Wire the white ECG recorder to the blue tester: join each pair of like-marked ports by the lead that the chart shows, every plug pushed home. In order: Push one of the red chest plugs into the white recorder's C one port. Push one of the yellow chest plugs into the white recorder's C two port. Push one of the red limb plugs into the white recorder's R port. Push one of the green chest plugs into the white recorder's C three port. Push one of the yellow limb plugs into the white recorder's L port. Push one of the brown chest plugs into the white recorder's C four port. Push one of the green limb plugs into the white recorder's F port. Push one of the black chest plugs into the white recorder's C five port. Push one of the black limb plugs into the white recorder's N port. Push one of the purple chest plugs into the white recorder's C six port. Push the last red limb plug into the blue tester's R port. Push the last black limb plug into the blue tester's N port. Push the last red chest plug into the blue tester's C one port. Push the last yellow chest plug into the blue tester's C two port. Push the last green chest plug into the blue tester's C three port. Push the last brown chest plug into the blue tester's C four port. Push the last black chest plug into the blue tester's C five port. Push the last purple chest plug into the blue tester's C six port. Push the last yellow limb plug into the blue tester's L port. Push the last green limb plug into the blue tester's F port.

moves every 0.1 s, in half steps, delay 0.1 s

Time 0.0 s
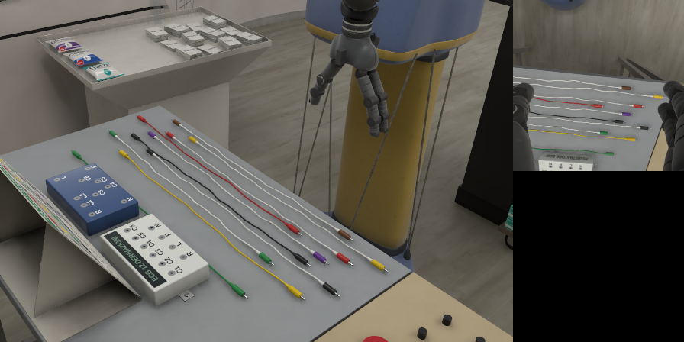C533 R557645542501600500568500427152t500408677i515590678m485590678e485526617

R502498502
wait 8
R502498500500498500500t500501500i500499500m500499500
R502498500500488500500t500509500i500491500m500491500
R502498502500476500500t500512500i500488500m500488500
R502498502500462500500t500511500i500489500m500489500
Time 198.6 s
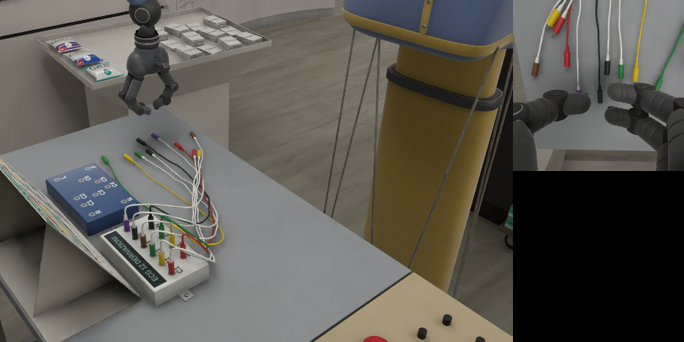C533 R445680602499600500421499439016t500480659i515519660m485518660e441552701

R570550527500506498500
R546532519
R525514511
hold
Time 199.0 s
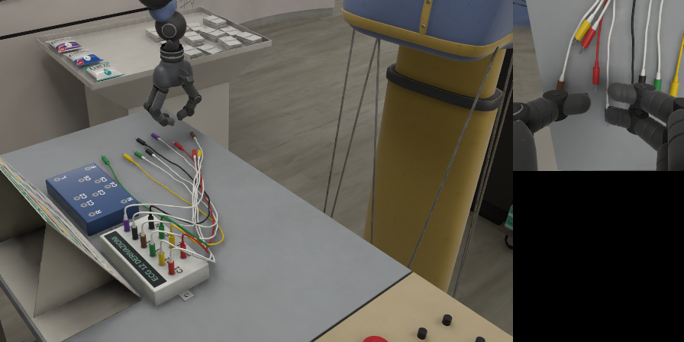C533 R455688607500600500419500441016t500480659i515519660m485518660e442555702

hold
R502496498500502500500
hold
hold
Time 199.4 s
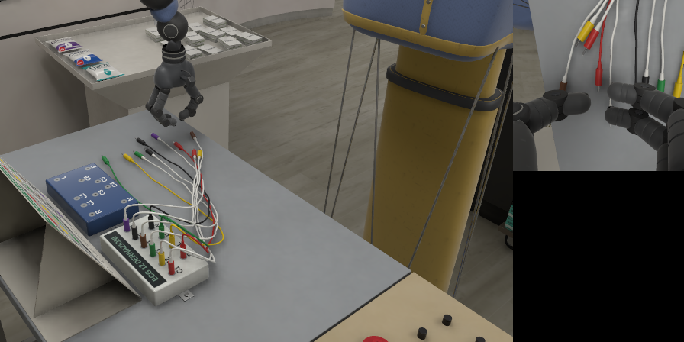C533 R455688607500600500419500442016t500480659i515519660m485518660e442555702

R509526493500498500500
R514558485500496500500
R516578481500496500500
R514578483500496500500
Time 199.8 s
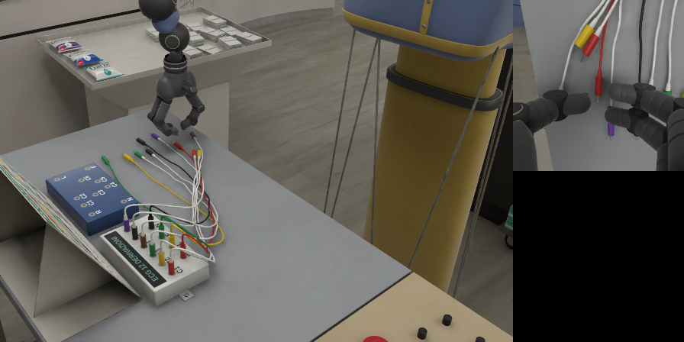C533 R457699604500600500420500440016t500480659i515519660m485518660e440560696

R511564491
R506542499e497514490
R506518501
R506508503m500501501
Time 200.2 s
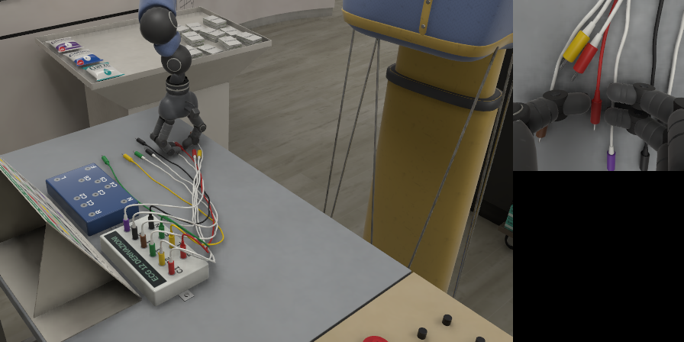C533 R458708602500600500421500439015t500480659i515518659m485518659e439564692

hold
hold
R506504503i500501502m500501502
R506502503t500504500i500498502m500498502
Rt500505500i500497502m500497502
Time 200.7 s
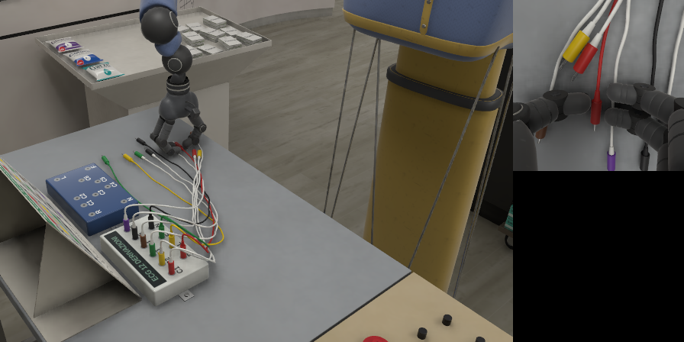C533 R458708603500600500421499439015t500480658i515518659m485518659e439564693

Rm500496501
Rt500504500i500501501m500501501
Rt500503500
Rt500503500
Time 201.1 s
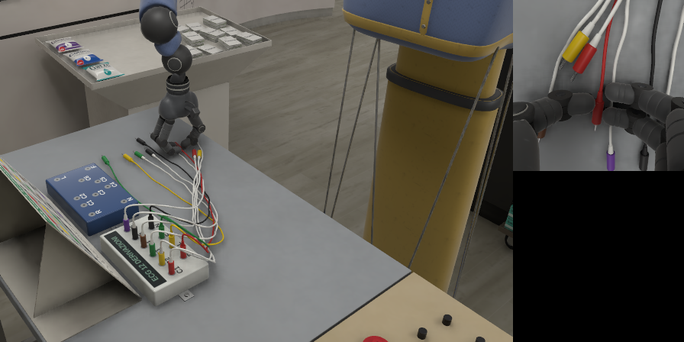C533 R458708602500600500421500439008t500486658i515517659m485516659e439564693

Rt500503500
Rt500504500
Ri500501501
Rt500501498i500498500m500498500
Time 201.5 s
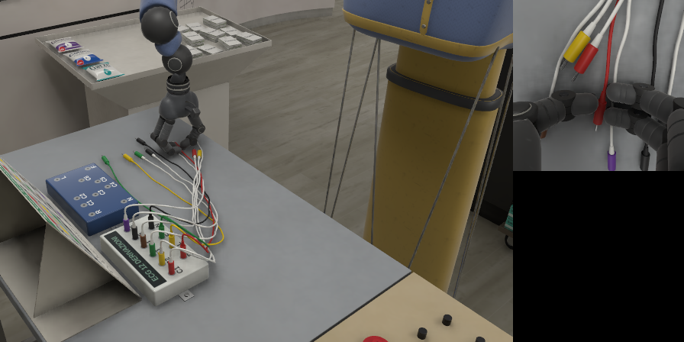C533 R458708603500600500421500439006t500489659i515518659m485517659e439564693

R506500501t500501498
R506484501
R506460501
R506428497
